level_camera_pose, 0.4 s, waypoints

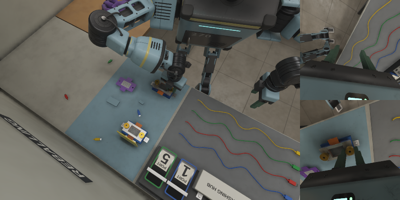R 105 758 401, 0 100 0, 81 0 -58, 25. L 450 660 301, 0 100 0, -30 0 -95, 64. Base. Camera 811, -1 91 41, 100 1 0
R526690350500600500581500442025 L613665325500600500470500405064 B500500500

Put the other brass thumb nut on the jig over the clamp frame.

R526690350500600500510500400013 L613665325499600500470500404064
